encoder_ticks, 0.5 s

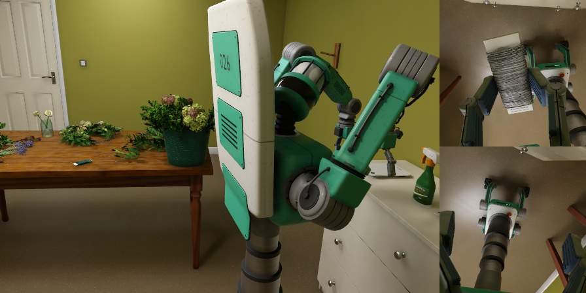R joints 152 -1 47 100 -22 -62 55, 401 -19 1073, 0 0 -100, 0 -100 0, 116. L joints 157 -7 -4 108 11 -50 -1, 471 277 1021, 0 0 -100, 12 -99 0, 39. Torso joints 262. Base. Camera -411 -911 1474, 25 92 -30, 97 -25 3
3783,2042,2583,3190,1795,1347,2670,116,3832,1964,2000,3276,2172,1485,2031,39,262,0,0,2048

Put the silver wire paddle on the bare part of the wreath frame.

3785,2041,2583,3191,1795,1348,2671,116,3835,1965,2000,3278,2172,1486,2031,30,262,-81,39,2080
